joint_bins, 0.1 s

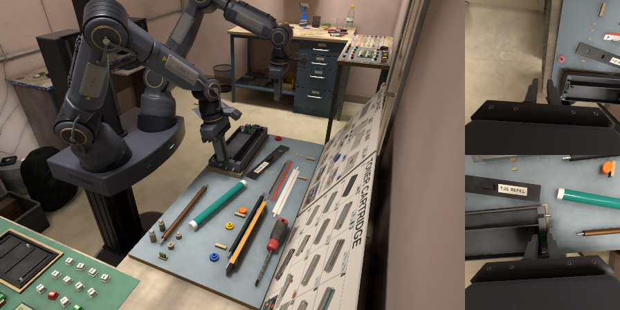R joints -27 40 10 107 -45 44 68, 425 4 82, 20 0 -98, 0 -100 1, 18. L joints 14 26 5 83 -23 69 -1, 500 344 166, 1 -1 -100, 1 -100 1, 18. Torso joints 517. Base. Camera 818 -738 636, -36 75 -55, 91 42 -2

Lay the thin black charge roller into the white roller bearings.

128 127 128 128 129 129 127 59 128 128 128 128 128 128 128 41 128 128 128 128
